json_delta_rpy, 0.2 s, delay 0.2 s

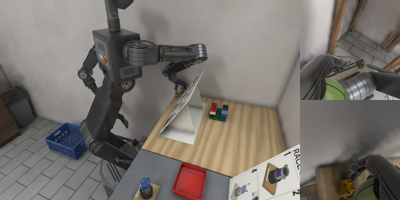R 429 -92 801, -3 -13 -99, 98 -18 -1, 42, tips 15 19 125, 23 75 125, 6 75 125, -9 40 66, -21 39 60. L -9 112 556, -35 -70 -63, -94 27 21, 96, tips 15 12 123, 21 -106 124, 4 -106 125, -12 -107 122, -28 -104 102. Base. Camera -343 -955 1464, 43 73 -53, 85 -53 -4

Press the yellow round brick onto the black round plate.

{"right": {"grip": 0.26, "thumb": {"thumb_x": 0.1, "thumb_y": 4.2, "thumb_z": 0.0}, "index": {"index_x": 0.0, "index_y": -3.9, "index_z": 0.0}, "middle": {"middle_x": 0.0, "middle_y": -3.6, "middle_z": 0.0}}}
